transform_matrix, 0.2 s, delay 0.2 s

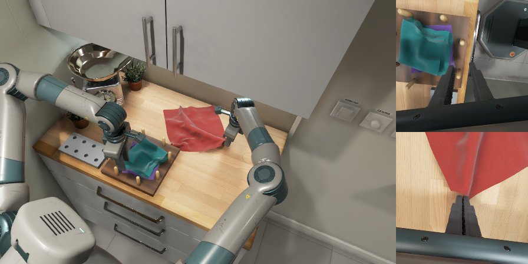R 778 -177 47, 5 10 -99, 100 -4 5, 2. L 439 116 160, 0 0 -100, -96 -26 0, 31. Base. Camera 17 -306 1092, 57 20 -79, 41 -91 6
right matrix: 0.038 0.998 0.051 0.778 0.995 -0.043 0.095 -0.177 0.097 0.047 -0.994 0.047; gripper: 0.002
left matrix: 0.263 -0.965 0.005 0.439 -0.965 -0.263 -0.004 0.116 0.005 -0.004 -1.000 0.160; gripper: 0.031
base: 0.000 0.000 0.000

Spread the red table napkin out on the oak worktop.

right matrix: 0.123 0.991 0.053 0.767 0.988 -0.127 0.085 -0.249 0.091 0.042 -0.995 0.047; gripper: 0.003
left matrix: 0.263 -0.965 0.005 0.439 -0.965 -0.263 -0.003 0.116 0.004 -0.004 -1.000 0.160
